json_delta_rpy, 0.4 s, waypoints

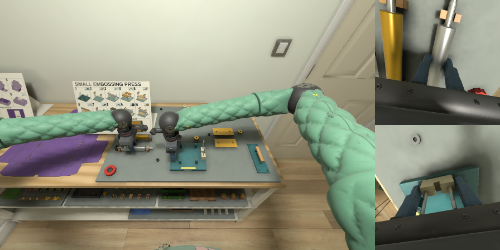R 560 73 57, 0 0 -100, 100 0 0, 66. L 602 288 36, 0 0 -100, -100 0 0, 26. Base. Camera 144 4 664, 71 0 -71, 0 -100 0

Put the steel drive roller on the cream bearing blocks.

{"right": {"position": {"x": 1.1, "y": 0.3, "z": 21.8}}, "left": {"position": {"x": 1.5, "y": 0.3, "z": 21.9}, "rotation": {"roll": 0.0, "pitch": -0.2, "yaw": 0.0}, "grip": 0.11}, "base": {"forward": 0.0, "left": -0.1, "turn_left": 0.0}}
